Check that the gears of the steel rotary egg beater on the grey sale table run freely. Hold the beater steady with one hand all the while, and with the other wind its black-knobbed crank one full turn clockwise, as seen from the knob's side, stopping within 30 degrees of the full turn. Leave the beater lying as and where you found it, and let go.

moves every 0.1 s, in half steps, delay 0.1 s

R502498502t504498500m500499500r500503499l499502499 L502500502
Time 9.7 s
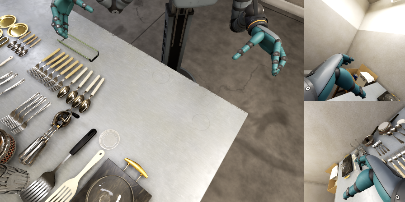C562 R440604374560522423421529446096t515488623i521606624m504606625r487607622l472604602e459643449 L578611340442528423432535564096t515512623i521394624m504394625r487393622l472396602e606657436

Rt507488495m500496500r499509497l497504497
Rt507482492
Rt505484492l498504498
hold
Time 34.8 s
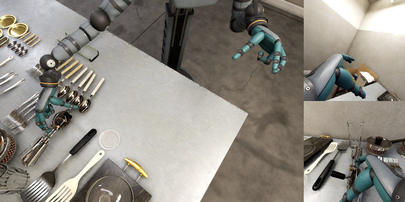C562 R410675318539582458433494426096t522469615i521604625m504601625r490540565l479539559e450630408 L578611340442528423432535564096t515512623i523394624m506394625r490460566l479461559e606657436

R499500510500482514500i500501500
R499500510498482514500
R499500510498482516500i500501500
R499502510500482516500
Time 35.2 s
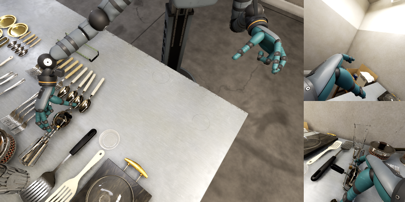C562 R409676320534587463447485417096t522468614i521604625m504601625r490540565l479539559e449629407 L578611340442528423432535564096t515512623i523394624m506394625r490460566l479461559e606657436

R501506508499484512500
R505510505501488510500
R506512501501494506500
R508514501
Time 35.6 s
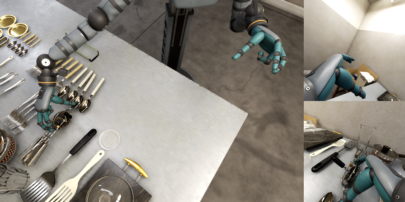C562 R409678321530589467456482412096t522468614i521603625m504601625r490540565l479539559e449628405 L578611340442528423432535564096t515512623i523394624m506394625r490460566l479461559e606657436

R506508501m500499500
hold
hold
Rt502502502i501501500m498502501
Rt504509505i501503499m499494500
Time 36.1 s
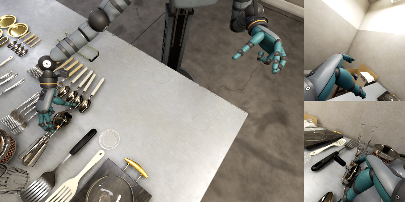C562 R409679321530589466456481412096t522468614i521604625m505601625r490540565l479539559e450628404 L578611340442528423432535564096t515512623i523394624m506394625r490460566l479461559e606657436

Rt504519509i501502499m499486500
R504502504t501525510i501500500
Rt497526509i501498500m499491500
Rt495524508i501497501
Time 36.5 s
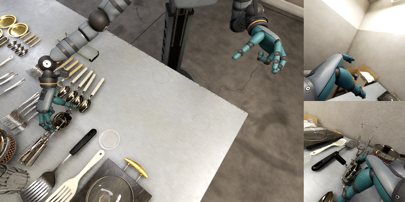C562 R410679321530589466456482412096t526477618i521607624m504598625r490540565l479539559e450628404 L578611340442528423432535564096t515512623i523394624m506394625r490460566l479461559e606657436

Rt493522508i502495502m499491500
Rt495518507
hold
hold
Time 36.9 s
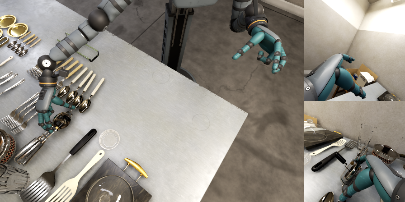C562 R410678321530589466456482412096t523480620i521608623m504599625r490540565l479539559e450627404 L578611340442528423432535564096t515512623i523394624m506394625r490460566l479461559e606657436

hold
Rt495491495i501507497m500507500
Rt495487493i502505498m500509500
Rt495487492i502505498m500510499
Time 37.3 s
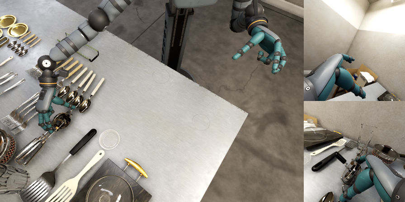C562 R410679321530589466456482412096t521477619i521611622m505602625r490540565l479539559e450627404 L578611340442528423432535564096t515512623i523394624m506394625r490460566l479461559e606657436

Ri502505497m499508498
Rt499499499i501505497m498503499
Rt500503502i501505497m497498500
Ri500505497m497493500
Ri500505497m497489501
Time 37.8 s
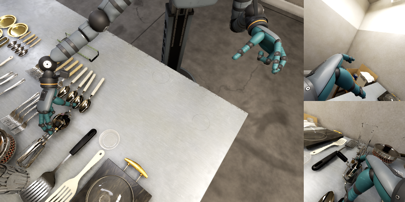C562 R410680321530589466456482412096t517469614i522615620m504608625r490540565l479539559e450628404 L578611340442528423432535564096t515512623i523394624m506394625r490460566l479461559e606657436

R502498504i500505497m498487501
Ri500505497m499488501
Ri501505497m501493501
Ri501505497m503500501
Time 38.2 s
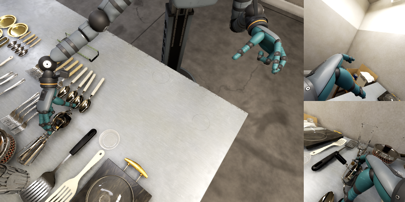C562 R410679321530589466456482412096t518470615i522617619m502597625r490540565l479539559e450628404 L578611340442528423432535564096t515512623i523394624m506394625r490460566l479461559e606657436

Rm505506501
R500490504i500502499m506511499
R499480506m505513498
R497472506m501512497
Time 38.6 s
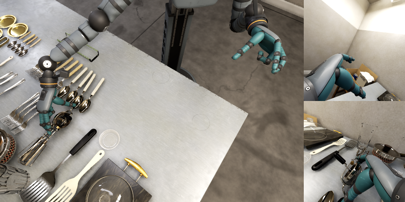C562 R409679321530589467456482412096t518470615i522619618m507603626r490540565l479539559e449628405 L578611340442528424432535564096t515512623i523394624m506394625r490460566l479461559e606657436

R499470506498498498500m496509497
R509474505496498496500m493502498
R516482502496498496500t499501501m496494501
R514492502496500496500t498501501m499492502
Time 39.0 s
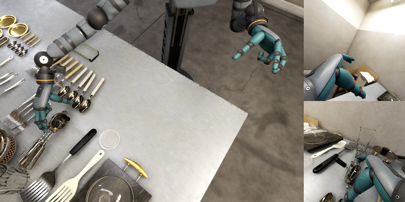C562 R409674322532588466456482412096t518470615i522620618m504612623r490540565l479539559e448628407 L578611340442528423432535564096t515512623i523394624m506394625r490460566l479461559e606657436

R506496503498500498500t497501501m501494502
Rm501497501
Ri501500500
Rt499499500m500505500r500497501l501498502
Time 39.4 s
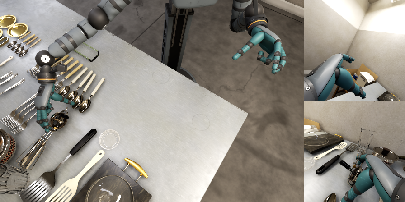C562 R411673322533587465457481412096t516477619i522620618m504604625r490540565l479539559e448629408 L578611340442528423432535564096t515512623i523394624m506394625r490460566l479461559e606657436

Rt501495498r499501507l501501506
Rr499501507l500501506
Rr499501507l499501506
Rr499502507l499501506
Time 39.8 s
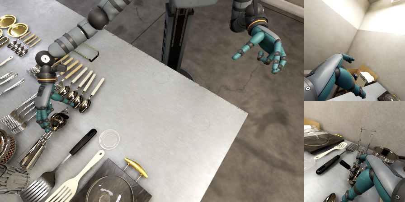C562 R411673322533587465457481412096t517480620i523620618m504609625r489540571l479539564e448629408 L578611340442528423432535564096t515512623i523394624m506394625r490460566l479461559e606657436

Rr499502507l499502506
Rr499503507l499502506
Rr500504507l499503506
Rr500504507l499503506
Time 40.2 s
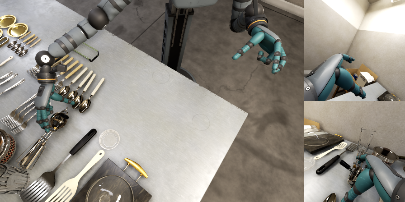C562 R411673322533588465457481412096t517474617i523620618m504609625r488542579l477541571e448629408 L578611340442528423432535564096t515512623i523394624m506394625r490460566l479461559e606657436

Rr500504507l499504506
Rr500505507l500504506
Rr500505507l500505505
Rr500506506l500505505
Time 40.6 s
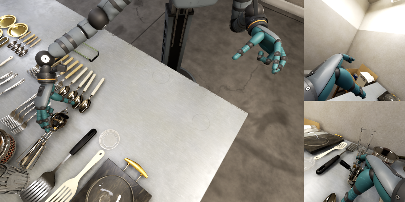C562 R411673322533588465457481412096t517474617i523620618m504609625r488547589l476545579e448629408 L578611340442528423432535564096t515512623i523394624m506394625r490460566l479461559e606657436

Rr500506506l500505505
R498496500500496500500r500507506l500506505
R494496499500492502500r500507506l500506505
R486496498500490504500r500508505l500507504
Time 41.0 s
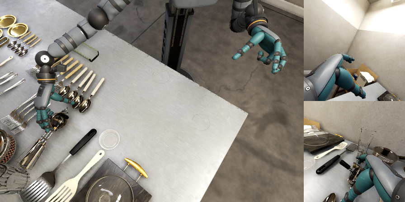C562 R411673321534588465458481411096t517474617i523620618m504609625r488555597l476551585e448628407 L578611340442528423432535564096t515512623i523394624m506394625r490460566l479461559e606657436

R488496499500488502500r500508505l499507504
R500494504500490500500r500509505l499507504e492434449
Rr500509504l499507503e495468478
Rr500508504l499508503
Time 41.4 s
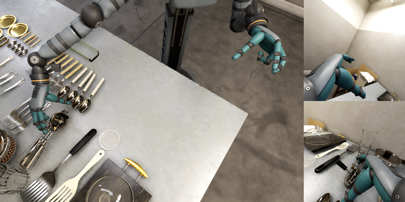C562 R408673321536588468465481408096t517474617i523620618m504609625r488565604l476560591e447616397 L578611340442528423432535564096t515512623i523394624m506394625r490460566l479461559e606656436

Rr500506503l499508503
Rr500504503l499508502
Rr500503503l499509502
Rr500503503l499509501
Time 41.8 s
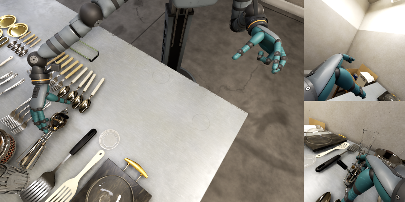C562 R408673321536588468466481408096t516473617i523620618m504609625r488574608l474570595e447615396 L578611340442528423432535564096t515512623i523394624m506394625r490460566l479461559e606656436

R504496504r500503503l499507501e499516506 L502502502
Rr500503503l499505501e500530514 L502506502
Rr500503502l500504501e500534516 L502510504e500514496
Rr500503502l500503501e498532516 L502516504e500518496
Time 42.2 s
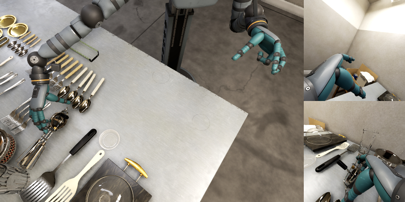C562 R408673321535588469466481408096t516473617i523620618m504609625r488578612l473580596e447618398 L578612340442528423432535564096t515512623i523394624m506394625r490460566l479461559e606657436

R504496504r500503502l500503501e496532515 L502520502e498522496
Rr500503502l499503501e495530513 L502522502e498524496
Rr500503502e495528511 L500522504e498526496
Rr500503502l500503501e495528511 L500524504e500526496
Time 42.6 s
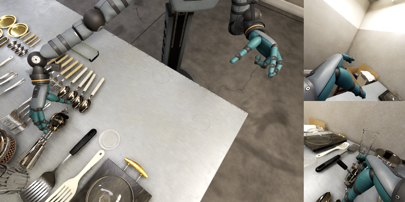C562 R409673321535588469466481408096t516473617i523620618m504609625r488582615l472584598e446627403 L578617340442528423432535564096t515512623i523394624m506394625r490460566l479461559e606663436

Rr500503502e495526509 L502526502e500528496
Rr500503502l500503501e495524507 L502526502e500528496
Rr500504502l500503501e495522505 L502526502e498526496
Rr500504502l499503501e496520504 L502524502e498524496
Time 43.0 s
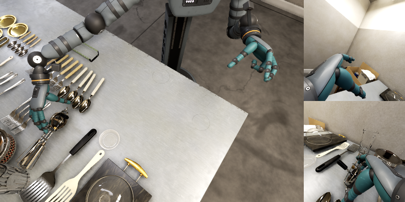C562 R409672321535588469465481408096t516473617i523620618m504609625r488587618l472588599e445633405 L578623340442528423432535564096t515512623i523394624m506394625r490460566l479461559e606669436

Rr500504501l499503501e496516502 L502522504e498522496
R502498504r500504501l499503501e496514500 L502518504e498518496
Rr500504501l500503500e498510500 L502514502e500514496
Rr500504501l500504500 L502508502e500508496
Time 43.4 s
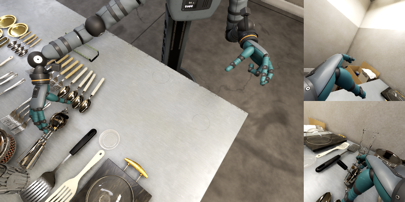C562 R409673321535588469465481408096t516473617i523620618m504609625r488591620l471591600e444636406 L578627340442528423432535564096t515512623i523394624m506394625r490460566l479461559e606673436

Rr500504501 Le498504498
Rr500504501l499503500 L500502504
Rr500504501l499503500
Rr500504501l499503500 L502500502
